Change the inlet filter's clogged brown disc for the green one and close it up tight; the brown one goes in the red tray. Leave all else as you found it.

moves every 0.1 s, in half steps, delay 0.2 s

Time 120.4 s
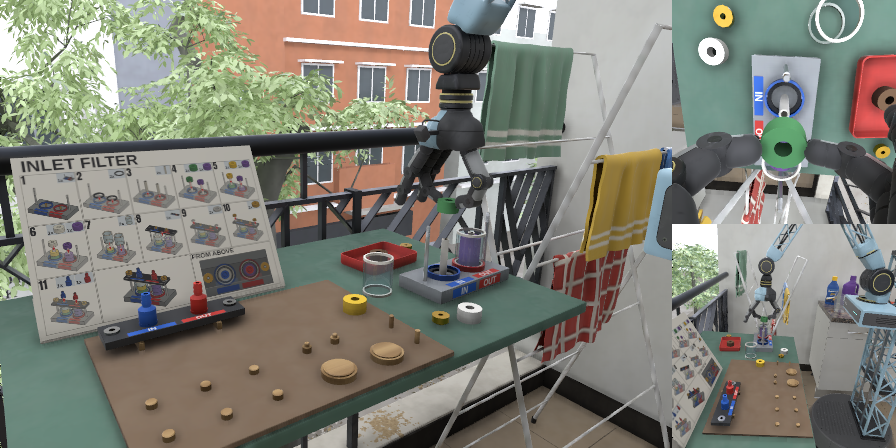C516 R555553483500600500438500579035t500469658i530598675m500527659r470596676e594391427

R500550500
R500552500
R500544500
R500532500
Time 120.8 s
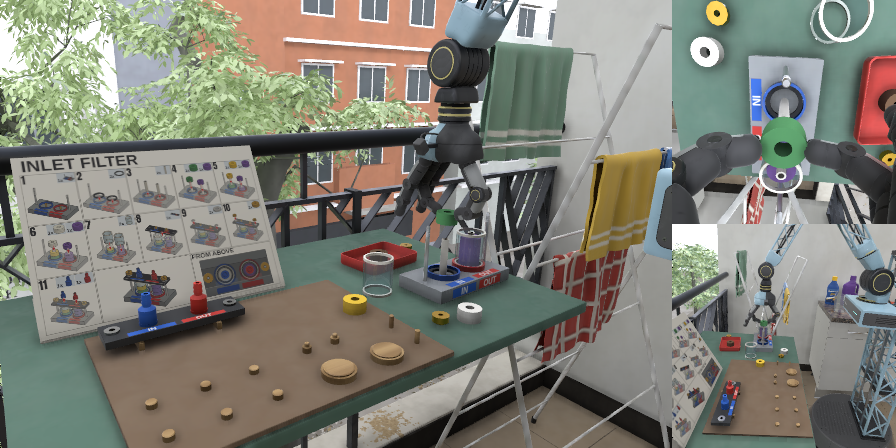C516 R555559483500600500438500579035t500469658i530598675m500527659r470596676e592394431

R500516500
hold
hold
hold
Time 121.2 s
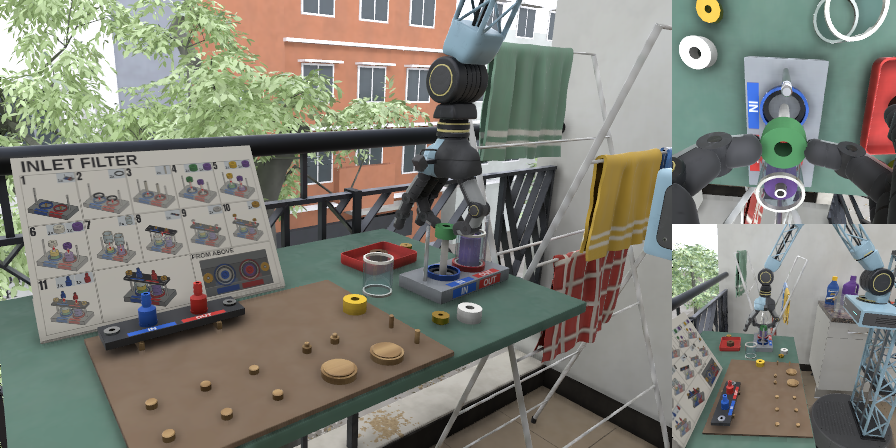C516 R555566483500600500438500579035t500469658i530598675m500527659r470596676e589398434

R500502500
hold
R500504500
hold
R502504501
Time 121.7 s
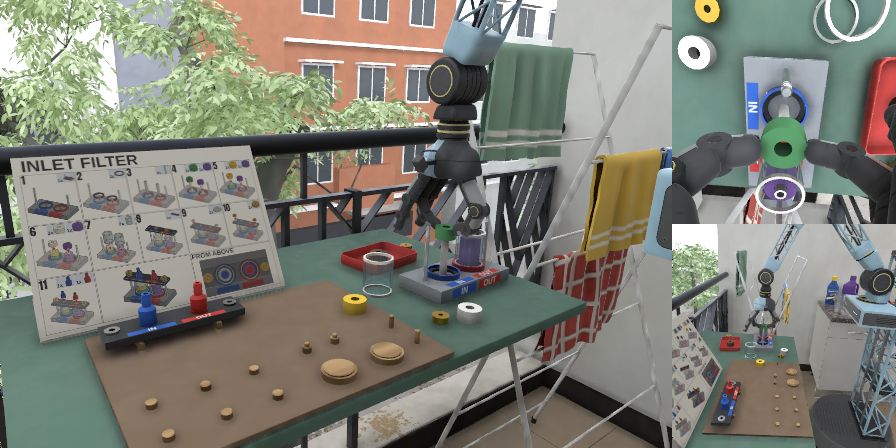C516 R555567483500600500438500579035t500469658i530598675m500527659r470596676e589398435

R502504501
R500508500
R500508500t500509496i500499500m500488497r500499500
R500508500
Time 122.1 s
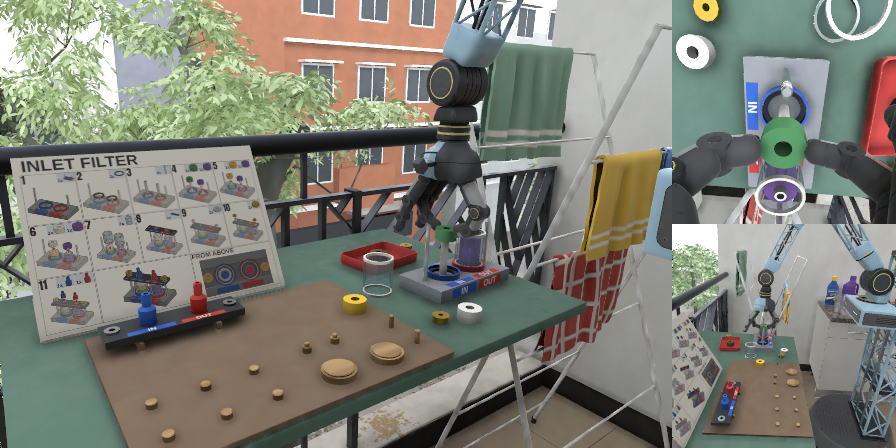C516 R555568483500600500438500579035t500469658i530598675m500527659r470596676e589398435

hold
Ri500498501m500487495
hold
hold
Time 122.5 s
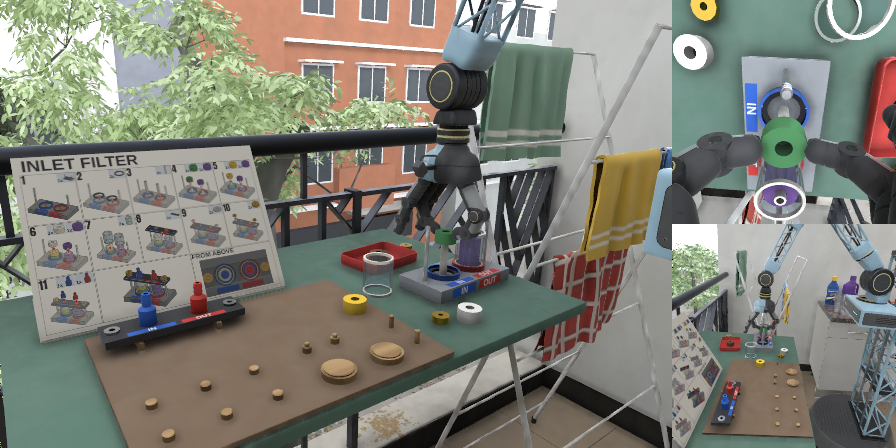C516 R555569483500600500438500579035t500470657i530597675m500528660r470594676e588399436

R500518500
R500536500
R500550500
R500550500
R501548498
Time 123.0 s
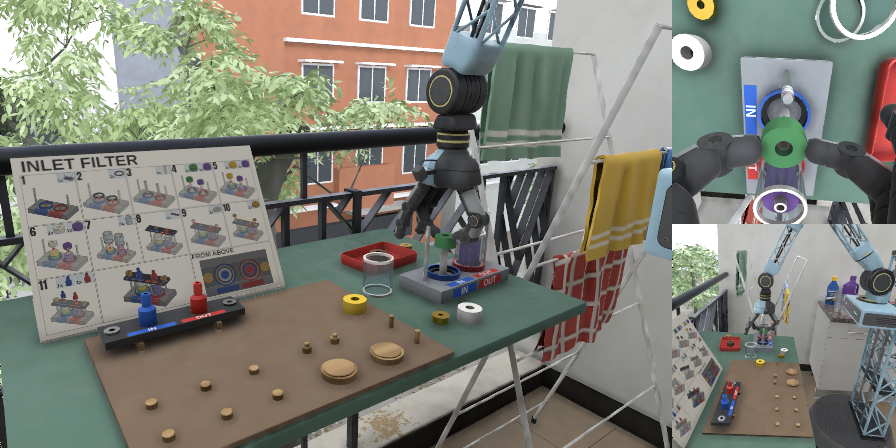C516 R555571483500600500438500579035t500470657i530595676m500528660r470594676e587402438

R500546500
R500538500
R500528500
R500514500
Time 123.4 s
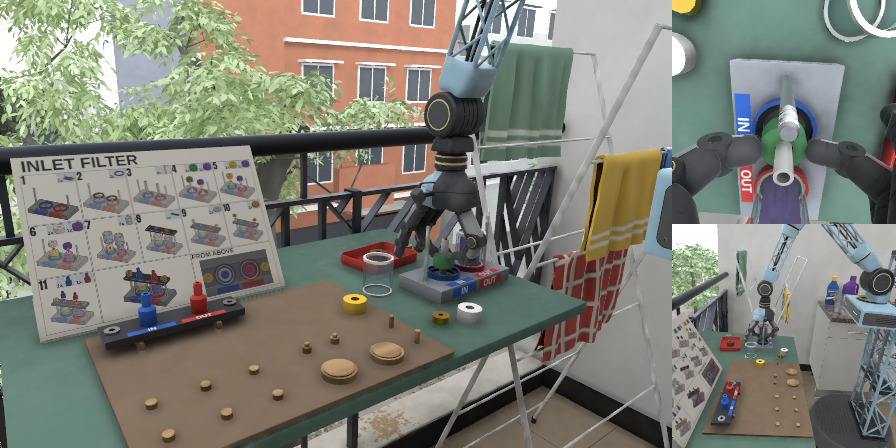C516 R555581483500600500438500579035t500470657i530595676m500528660r470594676e583408443

hold
hold
hold
Rt500504498m500493497
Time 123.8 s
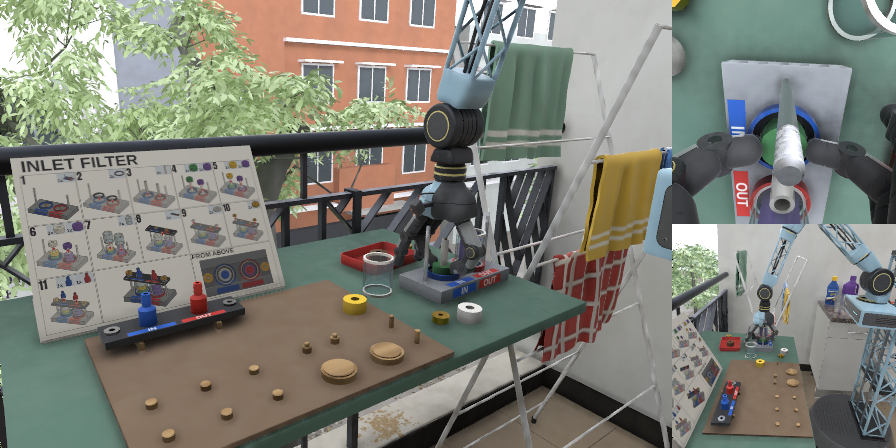C516 R555586483500600500438500579035t500470657i530595676m500528660r470594676e582411445

Rt500500501m500499500
Rt500499500m500501500
hold
Rt500499499m500501500
hold
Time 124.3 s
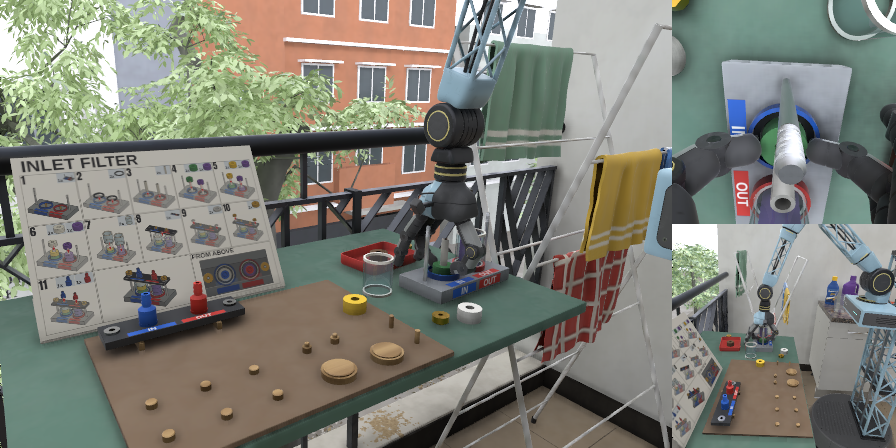C516 R555586483500600500438500579038t500468658i530595676m500530660r470594676e582411445

Rt500495500i500502499m500505500r500502499
Rt500494500i500515492m500506499r500515492
Ri500517490r500520489
Rt500498500i500516490m500502499r500522486
R500486500i500514490r500516489
R500462500i500513490m500499500r500511491
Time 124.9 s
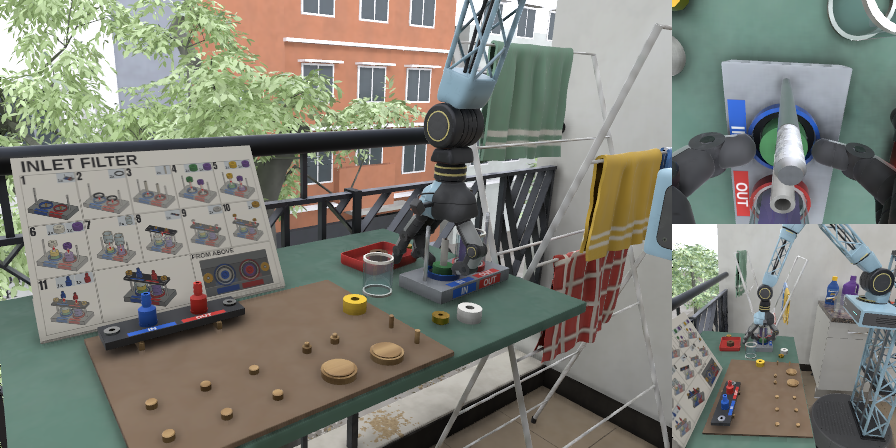C516 R555586483500600500438500579048t500463657i530606671m500535660r470606671e582411445

R500436500i500510492
R500418500r500502498
R500420500
R500436500r500503497
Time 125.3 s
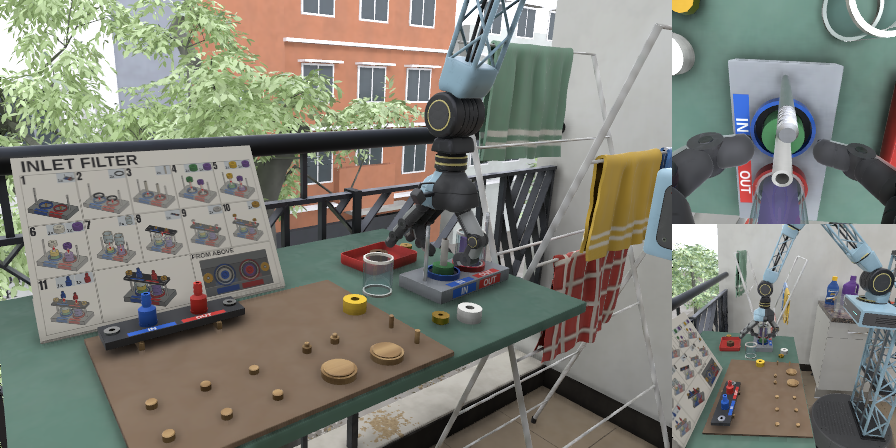C516 R555581483500600500438500579049t500463657i530620661m500535660r470622659e585406441

R500462500i500501499r500505496
hold
R500498500r500503497
Rr500504496
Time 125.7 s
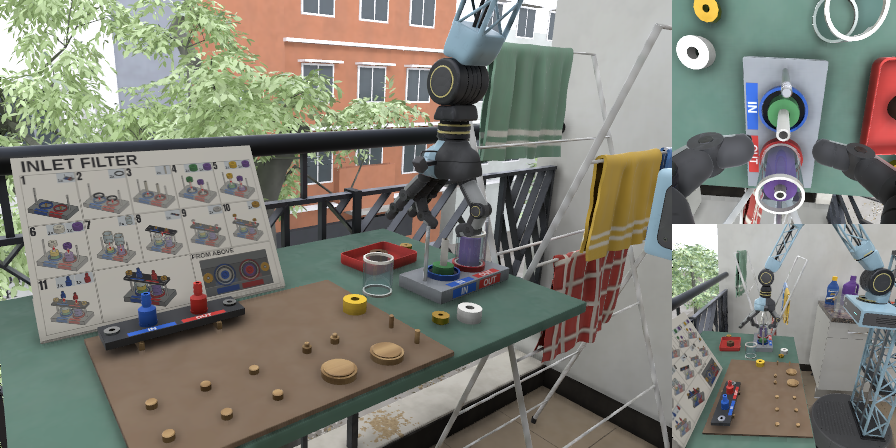C516 R555566483500600501438499579049t500463658i530624658m500535660r470620661e590398434

hold
Rt500500501m500500501
Rt500494507m500507507
Rt500478518m500524517
Rt500460519m500543518
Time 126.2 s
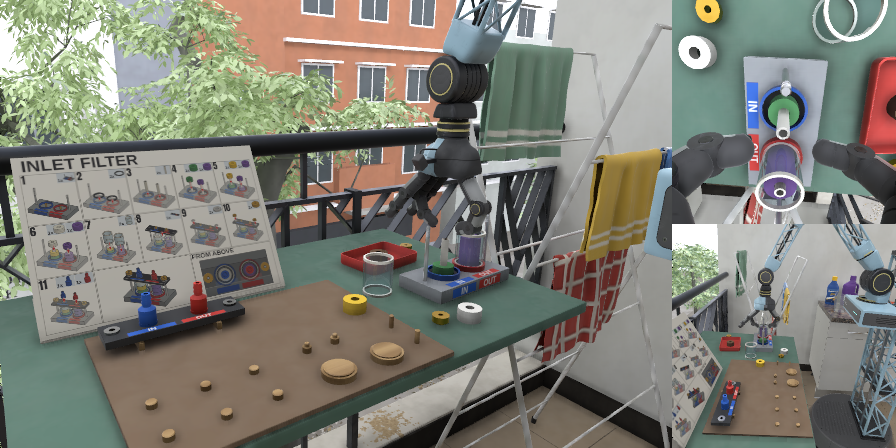C516 R555566483500600500438500579049t500463658i530624657m500535660r470621661e590398434

Rt500453512m500547511
Rt500468504
Rt500479498m500515499
Rm500504499
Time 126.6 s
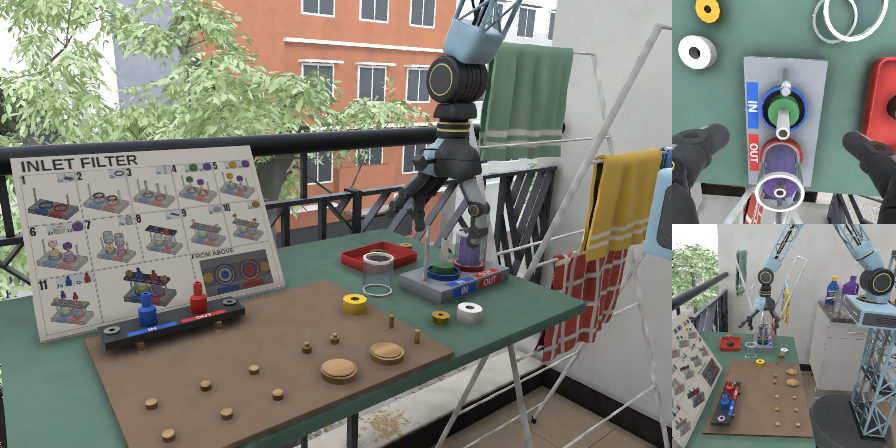C516 R555566483500600500438500579124t500428678i530625657m500576679r470621661e590398434

hold
R502496501t500500499m500498500r500504496
R502478501t500505500m500495500
R500456500t500508500m500492500
